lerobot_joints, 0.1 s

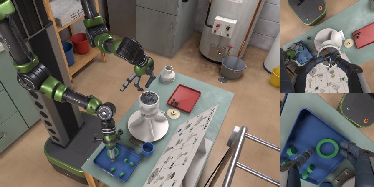R joints -7 -2 79 -40 -63 -102, 463 -237 761, -1 1 -100, -55 83 1, 65, tips 0 -42 145, 12 41 147, -12 40 147. L joints -35 18 96 -42 -105 -110, 524 0 1018, 0 0 -100, 64 77 0, 58, tips 0 16 145, 12 -103 128, -12 -16 147. Torso joints 736. Base. Camera 814 -681 1722, -29 64 -71, 91 41 0
{"right_j1.pos": -7.0, "right_j2.pos": -2.4, "right_j3.pos": 79.0, "right_j4.pos": -39.7, "right_j5.pos": -62.9, "right_j6.pos": -102.3, "right_grip.pos": 52, "right_thumb_x.pos": 0.0, "right_thumb_y.pos": -41.6, "right_thumb_z.pos": 145.5, "right_index_x.pos": 11.5, "right_index_y.pos": 41.0, "right_index_z.pos": 146.7, "right_middle_x.pos": -11.5, "right_middle_y.pos": 40.4, "right_middle_z.pos": 146.6, "left_j1.pos": -34.7, "left_j2.pos": 18.5, "left_j3.pos": 96.1, "left_j4.pos": -41.8, "left_j5.pos": -105.4, "left_j6.pos": -109.9, "left_grip.pos": 46, "left_thumb_x.pos": 0.0, "left_thumb_y.pos": 15.5, "left_thumb_z.pos": 145.5, "left_index_x.pos": 11.5, "left_index_y.pos": -103.3, "left_index_z.pos": 128.2, "left_middle_x.pos": -11.5, "left_middle_y.pos": -16.3, "left_middle_z.pos": 146.6, "t1.pos": 736.2, "forward.pos": 0.0, "left.pos": 0.0, "turn_left.pos": 0.0}

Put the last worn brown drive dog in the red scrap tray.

{"right_j1.pos": -7.0, "right_j2.pos": -2.4, "right_j3.pos": 79.0, "right_j4.pos": -39.7, "right_j5.pos": -62.8, "right_j6.pos": -102.3, "right_grip.pos": 52, "right_thumb_x.pos": 0.0, "right_thumb_y.pos": -42.1, "right_thumb_z.pos": 145.5, "right_index_x.pos": 11.5, "right_index_y.pos": 40.6, "right_index_z.pos": 147.4, "right_middle_x.pos": -11.5, "right_middle_y.pos": 39.4, "right_middle_z.pos": 146.5, "left_j1.pos": -35.2, "left_j2.pos": 18.0, "left_j3.pos": 92.9, "left_j4.pos": -41.0, "left_j5.pos": -102.9, "left_j6.pos": -106.9, "left_grip.pos": 46, "left_thumb_x.pos": 0.0, "left_thumb_y.pos": 15.4, "left_thumb_z.pos": 145.5, "left_index_x.pos": 11.5, "left_index_y.pos": -102.5, "left_index_z.pos": 128.9, "left_middle_x.pos": -11.5, "left_middle_y.pos": -16.3, "left_middle_z.pos": 146.6, "t1.pos": 736.2, "forward.pos": 0.2, "left.pos": 0.0, "turn_left.pos": 0.0}
